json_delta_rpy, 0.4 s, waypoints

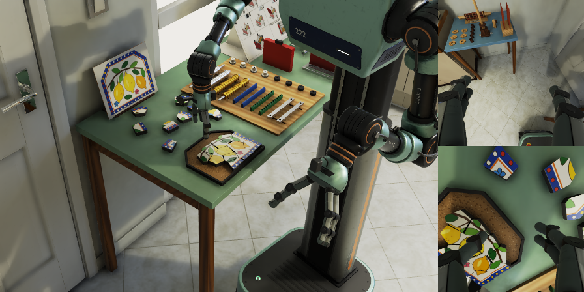R 202 -378 61, 0 0 -100, -45 -90 0, 79, tips 0 -49 145, 12 48 147, -12 48 147. L 470 249 299, 71 1 -70, -6 -100 -8, 126, tips 0 75 145, 12 -74 147, -12 -74 147. Base. Camera 1134 708 1130, -53 -57 -63, -74 67 2

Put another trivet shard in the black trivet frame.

{"right": {"position": {"x": 83.8, "y": -120.1, "z": 1.9}, "rotation": {"roll": -0.1, "pitch": 0.0, "yaw": 5.1}, "thumb": {"thumb_x": 0.0, "thumb_y": -0.4, "thumb_z": 0.0}, "index": {"index_x": 0.0, "index_y": 0.3, "index_z": -0.1}, "middle": {"middle_x": 0.0, "middle_y": 0.5, "middle_z": 0.0}}, "left": {"position": {"x": 0.5, "y": -0.8, "z": -0.1}}}
